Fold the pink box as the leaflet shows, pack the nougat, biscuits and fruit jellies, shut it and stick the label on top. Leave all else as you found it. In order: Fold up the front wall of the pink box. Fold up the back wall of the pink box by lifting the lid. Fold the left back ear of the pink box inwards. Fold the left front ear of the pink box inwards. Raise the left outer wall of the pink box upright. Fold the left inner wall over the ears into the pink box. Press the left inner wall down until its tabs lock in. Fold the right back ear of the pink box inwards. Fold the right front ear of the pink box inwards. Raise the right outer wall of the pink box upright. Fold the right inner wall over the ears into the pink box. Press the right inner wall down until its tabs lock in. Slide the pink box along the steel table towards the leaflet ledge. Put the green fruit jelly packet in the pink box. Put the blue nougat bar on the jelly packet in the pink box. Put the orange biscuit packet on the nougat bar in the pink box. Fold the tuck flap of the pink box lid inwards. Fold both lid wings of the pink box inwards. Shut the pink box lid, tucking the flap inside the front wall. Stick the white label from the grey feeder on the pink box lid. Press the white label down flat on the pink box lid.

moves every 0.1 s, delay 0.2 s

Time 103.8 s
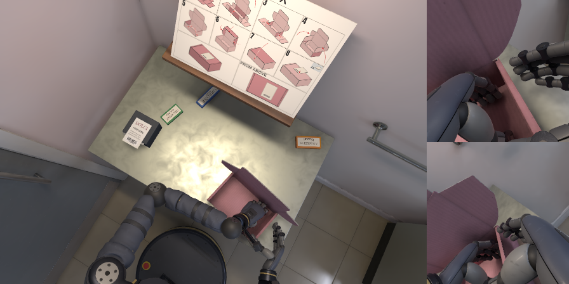C577 R549780225458521588590524537090t515494624i521600625m504600625r487600622l472599605e566773097 L545799236518596479429498429056t515489624i521418625m504417626r487417622l473415609e445771259

R500510497501491502500 L506482493500495500500
R500512496502489502500 L507478492500494500500
R499511499502492501500 L507481493500494500500
R497508503501494501500 L507488495500495500500
R496503511500496500500 L505495504500496500500
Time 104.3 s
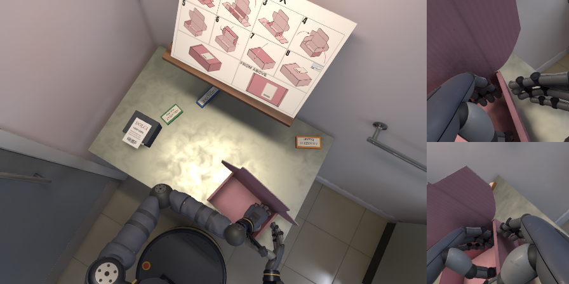C577 R548786224446518582583525550090t515494624i521600625m504600625r487600622l472599605e568769094 L548790233520596481436498423056t515489624i521418625m504417626r487417622l473415609e453769257

R497502518499496500500 L503498512500497500500
R498501524500495500500 L502499519500497500500i501499500e497494507
R498500527500495500500m499498500 L501499523500496499500t502500500
R498500529500494501500i500498501m499497501 L501499525500496499500i502500500
R498500528500494501500 L501499525500496499500
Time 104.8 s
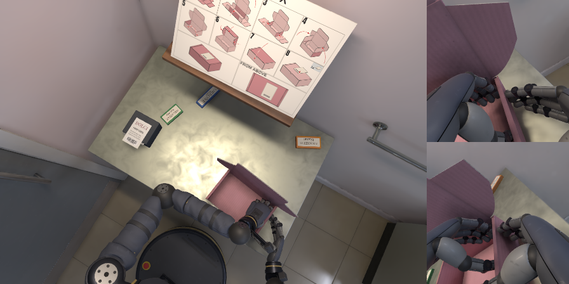C577 R548786233440518578580524555092t515494624i521601625m505601625r487600622l472599605e572769104 L549789241521596483443498418056t514489624i519417625m504417626r487417622l473415609e454767259

R498500528500494500500i500497501 L501499525500496499500i503500500
R498501528499494500500m499496501 L501499525500497499500
R497500528499494501500i500497500 L501499525500497499500i503501500
R497500528500494501500 L501499525500496500500t500500501
R497501528500493501500m500496500 L501499525500496500500i503500500
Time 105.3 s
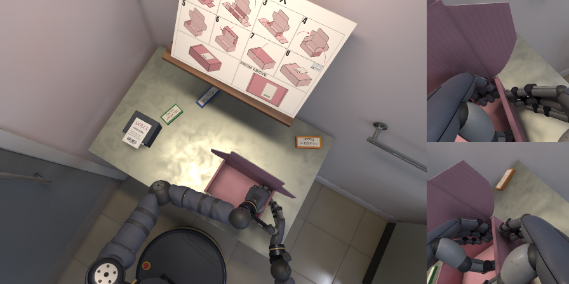C577 R549786247433518572574525562091t515494624i521600625m504601625r487600622l472599605e578766119 L549789255522596485451498413056t515489624i520418625m504417626r487417622l473415609e451765261

R496501527500493500500 L501499524500496499500
R496500523500495500500 L501499521500497499500i503500501
R496499517499496501500 L500499515500499499500
R498498508i499498501 L497499509500500499500i503499501
R501498501500498500500 L496499505t500500499e493497504
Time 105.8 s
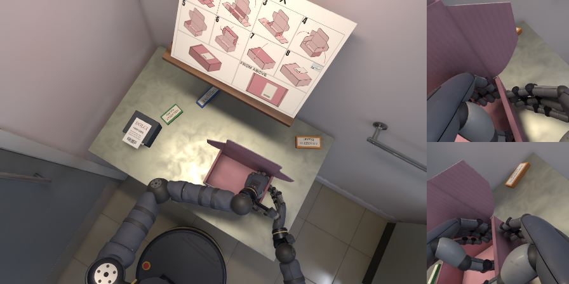C577 R549787259428518567569525568090t515494624i521599625m504600625r487600622l472599605e581760133 L549789267523596486458497409055t515489625i521419626m504417626r487417622l473415609e449764263

R503498498m500497501 L495500503
R503498498m500501500 L495500503
R502499499i500501500m500502500 Li498500499
Ri501502499
Rm500502500
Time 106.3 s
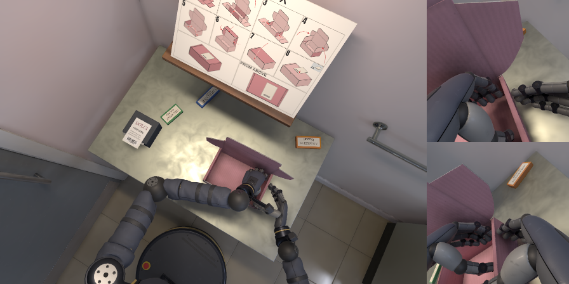C577 R550786259427518566568525569088t515494624i520598626m504598625r487600622l472599605e583756134 L547789269524596486457497410056t515489624i523418626m504417626r487417622l473415609e447763264

hold
hold
hold
L500499500
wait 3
R501497499 L497496501t500508500i499492500m500492499r500492500l500492499
R503493498 L493492503
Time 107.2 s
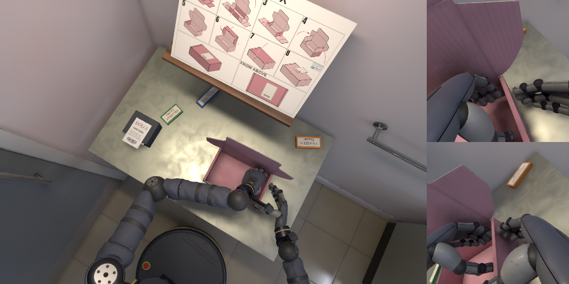C577 R551786259427518566568525569090t515494624i521599625m504599625r487600622l472599605e583756134 L547788269524596486457497410056t515489624i522418625m504417626r487417622l473415609e447763264

R504490496497500499500 L484487506500499500500i500493500
R504489495494500497500 L475484509500498500500m500497500
R505489493491501494500e512462502 L465484512500495502500
R505492492488501493500e512454504 L457486514500492503500
R505494491486501492500e509454506 L452489515500490503500
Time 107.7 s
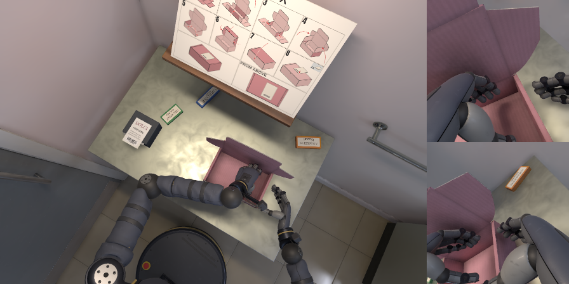C577 R553781257428526564569528567090t515494624i521599625m504599625r487600622l472599605e587745133 L536782273523596487461497408072t515497624i521410625m504409625r487409622l473407608e439761268

R505495491485501491500 L450493515499487504500
R504495491485501491500 L449496515499486505500e467494506
R504496491484500491500 L449498515499486505500e466494504
R504496491484500491500 L448499516499486505500e466494502
R504495492485501491500 L449500516499485505500e466494501
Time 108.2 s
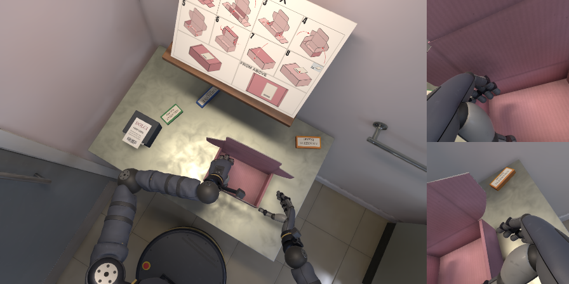C577 R556780251436554554576534556090t515494624i521599625m504599625r487600622l472599605e590722138 L509778282519598492484495401072t515497624i521410625m504409625r487409622l473407608e420759272

R504496492485501492500 L450500518500485505500
R503497493486501493500e494475514 L451500520499486505500
R503498495489501494500 L455500526499486505500
R502498496492500495500 L460500532499486505500
L469500538500486505500
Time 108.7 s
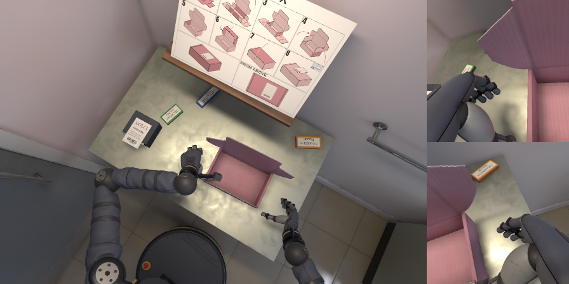C577 R558779246446575539581536546090t515494624i521599625m504599625r487600622l472599605e587708144 L481778293513599495512493401072t515497624i521410625m504409625r487409622l473407608e402755271

R500499500499500499500 L477500544500485505500
R500500500 L484503548500485505500
L489506550500486505500
L491511551500487505500e521495507
L491515550500487505500e523495507
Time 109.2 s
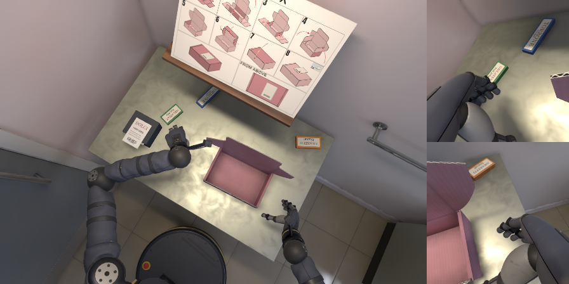C577 R558778246448577536582535544090t515494624i521599625m504599625r487600622l472599605e587707145 L469779318505600496539494408072t515497624i521410625m504409625r487409622l473407608e402752273

L487517547501486504500e522497505
L482519544501486504500e521498504
L477518539500487504500e518497503
L476516533501489504500e515497503
L480512523501492503500
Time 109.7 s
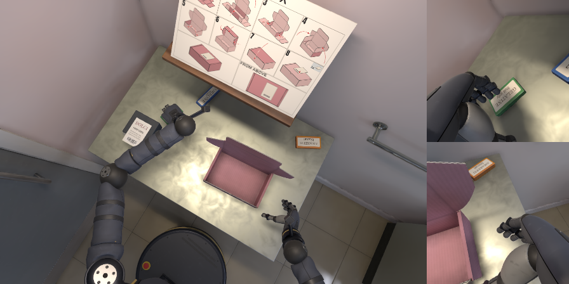C577 R559778246448577536582535544090t515494624i521599625m504599625r487600622l472599605e587707144 L460788343498600495562497421072t515497624i521410625m504409625r487409622l473407608e414750275

L487508514501495502500
L494503507
L499501502
L500500500
hold
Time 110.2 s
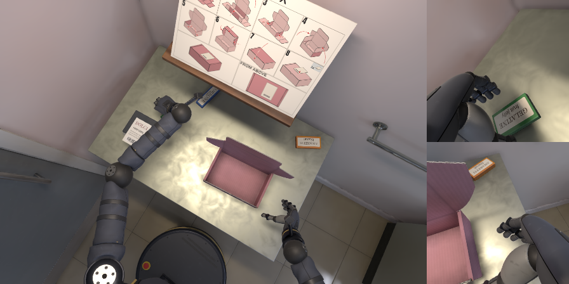C577 R558778246448577536582535544090t515494624i521599625m504599625r487600622l472599605e587707144 L453792350495600495568500427072t515497624i521410625m504409625r487409622l473407608e417749276

L500501500t500494500i500505500m500504500r500504500l500507501
L501506500t500493500i500506500m500505500r500505500l500508501
L501512500m500505500r500505500l500507501
L501518500t500495500i500505500m500505500r500505500l500505500
L501521501t500495500i500505500m500505500r500505500l500505500
L501516500i500505500m500505500r500505500l500505500
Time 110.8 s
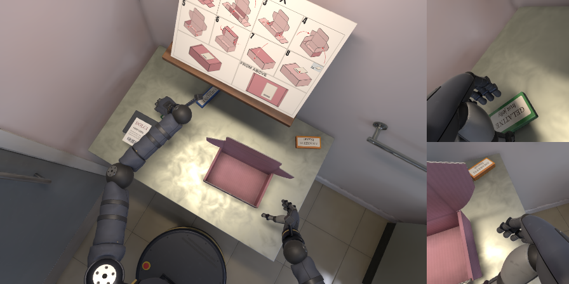C577 R559778246448577536582535544090t515494624i521599625m504599625r487600622l472599605e587707144 L454797350495600495568500427059t515490624i521416625m504415625r487415622l473416609e417751275

L500509500t500496500i500505500m500505500r500505500l500505500
L500504500t500496500i500501500m500505500r500505500l500505500
Lt500496500i500499500m500505500r500505500l500505500
Lt500501500m500502500r500505500l500505500
Lt500496500i500503500m501500500r500501500l500499500
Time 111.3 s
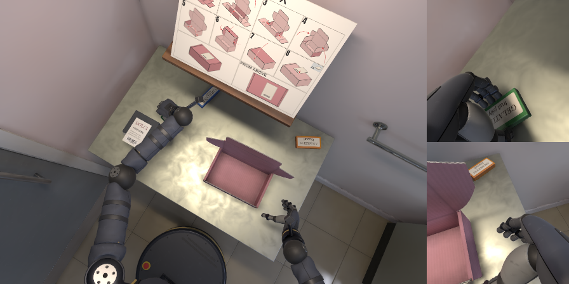C577 R558778246448577536582535544090t515494624i521599625m504599625r487600622l472599605e587707144 L454802351495600495568500427049t515485624i521420625m504421625r487422622l473425609e418753274

L500499500t500491499i500506499m500501499r500501500l500498500
L500496500t500488499i500507500m500502500r500502500
L501489499
L503481496500501500500t500489499i499507500m500504500l500501500
L511476488500505500500t500489499i499508499m500506499r500502499l500502500
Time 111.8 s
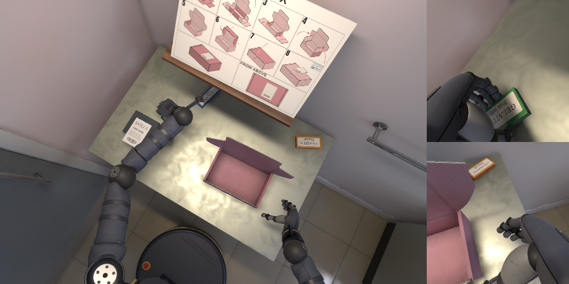C577 R558778246448577536582535544090t515494624i521599625m504599625r487600622l472599605e587707144 L454800350495600495568500427047t516484624i521421626m504421626r487424622l473424609e418752274

L520474479500509500500i500509499r500502499
L525473471500512500500i500508499e489495501
L525473465499514500500
L520473460499514500500
L515475456500514500500
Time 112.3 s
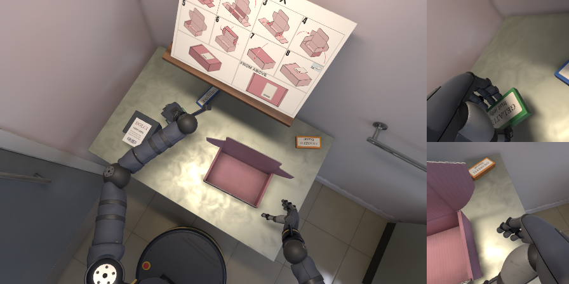C577 R559778246447577536582535544090t515494624i521599625m504599625r487600622l472599605e587707144 L464786338494600497554500416046t515484625i521423626m504423626r487426621l473426609e413750275

L509479453500515500500
L506484451499515500500t500487498r500500501
L507492449499516500500
L512497449499516500500e488496499
L520500452499516500500e497486504
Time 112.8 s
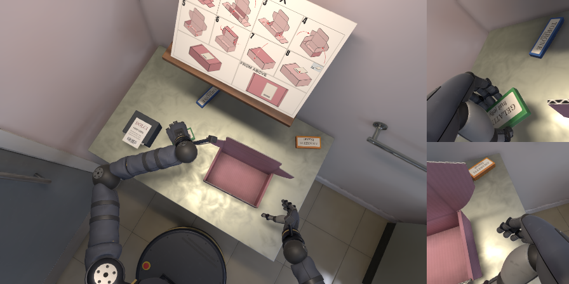C577 R558778246447577536582535544090t515494624i521599625m504599625r487600622l472599605e587707144 L470776312494600499528501404046t515484625i521423626m504423626r487426622l473426609e404751273

L528500456499517500500t501488498r500501500e508483507
L536500463499517500500e520489507
L543500470499516500500e531496506
L548500477499516500500e538501504
L550500482499516500500e540502502
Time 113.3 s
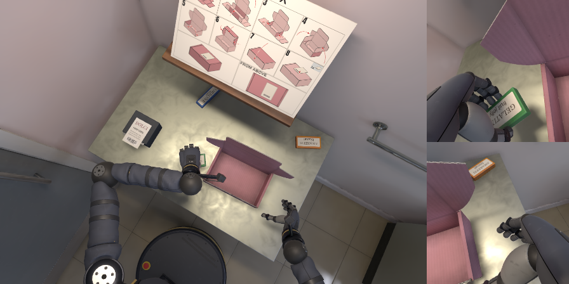C577 R558778246448577536582535544090t515494624i521599625m504599625r487600622l472599605e587707145 L486776290493600501497501400046t516484624i521423626m504423626r487426622l473426609e410745276

L551500484500517500500e540501500
L552500484500517500500e540501498
L551503485500516499500e537501496
L548506486500515499500e533501495
L537507489500511499500
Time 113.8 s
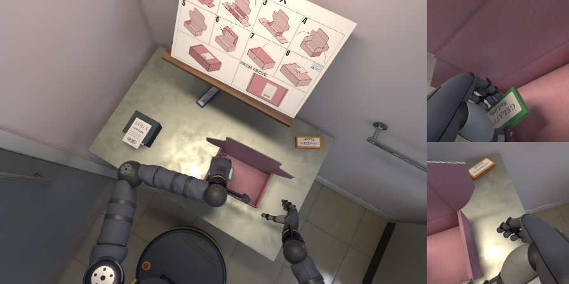C577 R559778246448577536582535544090t515494624i521599625m504599625r487600622l472599605e587707145 L514777281493600502467500406046t516484624i521423626m504423626r487426622l473426609e432746276

L524507493500508499500
L512504497
hold
L499500500500500500500
L499500500
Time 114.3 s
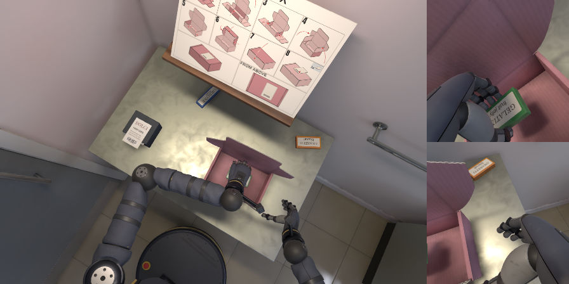C577 R558778246448577536582535544090t515494624i521599625m504599625r487600622l472599605e587707144 L526780277494600503455500411046t516484624i521423626m504423626r487426622l473426609e441747274

L500501500
L500507501
L500515501
L499525501
L500532501
L500532501
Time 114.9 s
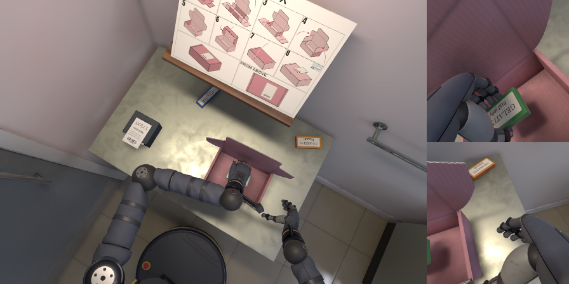C577 R559778246448577536582535544090t515494624i521599625m504599625r487600622l472599605e587707144 L526785277494600503455500411046t516484624i521423626m504423626r487426622l473426609e440750273

L500526501e497509497
L500519500e498505498
L500514500
L500509500
L500506500
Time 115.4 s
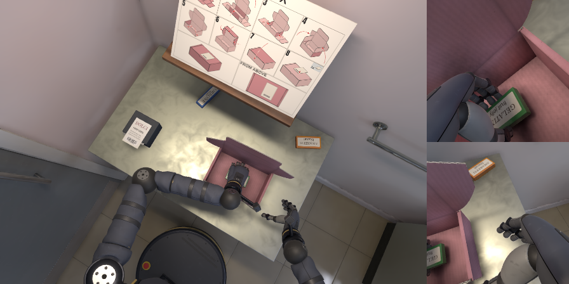C577 R559778246448577536582535544090t515494624i521599625m504599625r487600622l472599605e587707144 L526799278493600503455500411046t516484624i521423626m504423626r487426622l473426609e438755271

hold
hold
hold
Lt499494499i500504499m500502499
L499501500t499500500i500500501m500501500
Lt500501500i500498500m500498500r500498500l500498500
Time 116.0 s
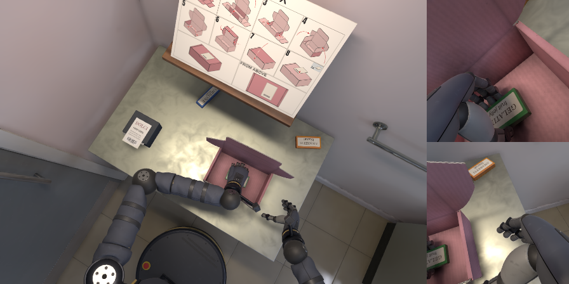C577 R559778246448577536582535544090t515494624i521599625m504599625r487600622l472599605e587707144 L526801278493600503455500411046t516484624i521423626m504423626r487427621l473426609e438756271

Lt500502500i500497500m500497500r500497500l500497500
Lt500503500i500496500m500496500r500495500l500495500
L500501500t500507500i500493500m500493500r500490500l500488500
Lt500506500i500495500r500489500l501491500
Lt500503500r500492500
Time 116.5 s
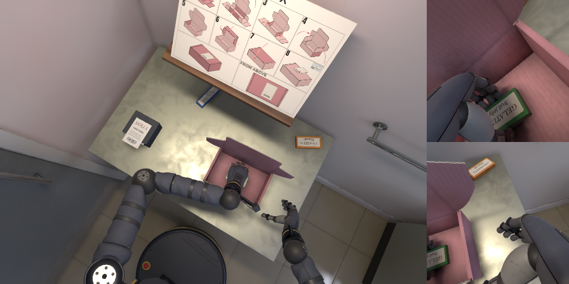C577 R558778246448577536582535544090t515494624i521599625m504599625r487600622l472599605e587707145 L526801278493600503455500411053t516488624i521419626m504419626r487423621l472422609e438756271

Lr500497500l500498500
hold
Lr500501500
L500499500
L500497500
L500495500
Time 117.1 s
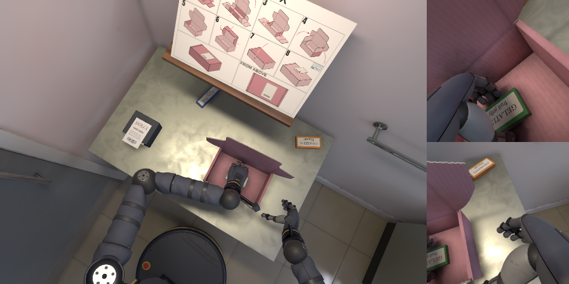C577 R559778246448577536582535544090t515494624i521599625m504599625r487600622l472599605e587707145 L526801278494600503455500411062t515492624i521415626m504414626r487414622l472412609e438756271

L499489500
L499481499
L499473499
L498467498
L492466500500498500500e498483507
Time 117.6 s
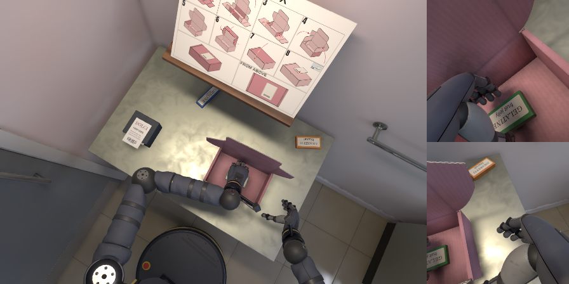C577 R559778246448577536582535544090t515494624i521599625m504599625r487600622l472599605e587707145 L526793278494600503455500411062t515492624i521415626m504414626r487414622l472413609e439753272

L483470503500494499500
L471478506500491499500
L460486510500488499500
L452492512500485498500
L449496513501483498500
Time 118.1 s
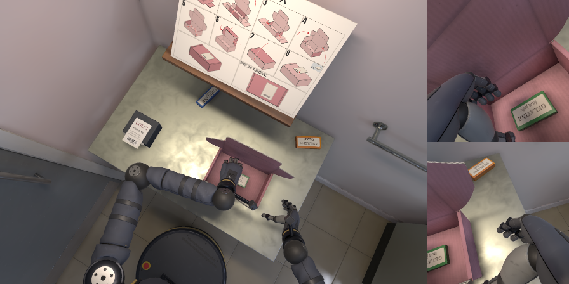C577 R559778246447577536582535544090t515494624i521599625m504599625r487600622l472599605e587707144 L514779280495600503467501406062t515492624i521415626m504414626r487414622l472413609e431747275

L449498514501483498500e459497501
L449499516500483498500
L450499520500483498500
R500500500 L453500524500483498500
L459500530500483499500
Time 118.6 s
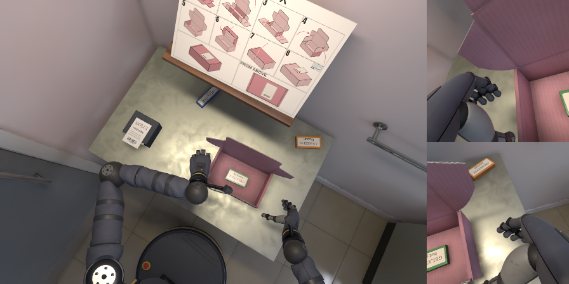C577 R559778246447577536582535544090t515494624i521599625m504599625r487600622l472599605e587707144 L486778289499600503498503400062t515492624i521415626m504414626r487414622l472413609e408747275

L466500536500483499500
L474501542501483498500e485492498
L483500548501484498500
L490501551501484498500
L496503552501483498500
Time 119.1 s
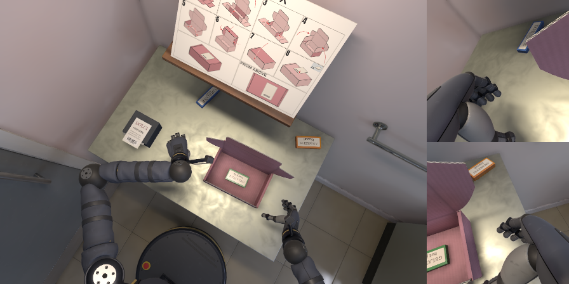C577 R558778246448577536582535544090t515494624i521599625m504599625r487600622l472599605e587707144 L469778310502600503530503405062t515492624i521415626m504414626r487414622l472413609e397743274

L499507552501483498500
L501510551501484498500
L502513551501484498500
L502515551502484498500
L502516548502485498500
